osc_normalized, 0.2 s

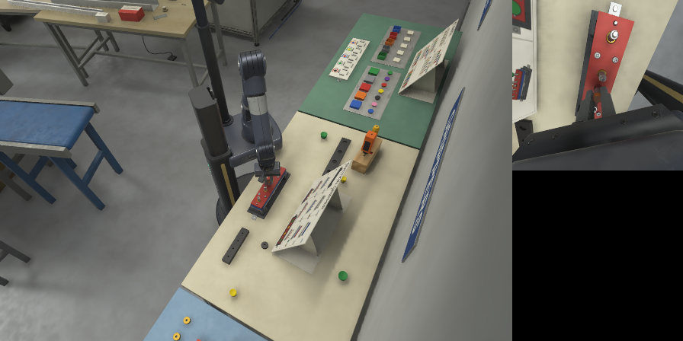R -13 -297 98, 0 0 -100, -92 39 0, 14. Base. Camera -300 -1101 1356, 17 57 -81, 92 -39 -9

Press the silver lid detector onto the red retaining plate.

[-0.001, 0.000, -0.025, 0.000, 0.000, 0.000, 1.00, 0.000, 0.000, 0.000]
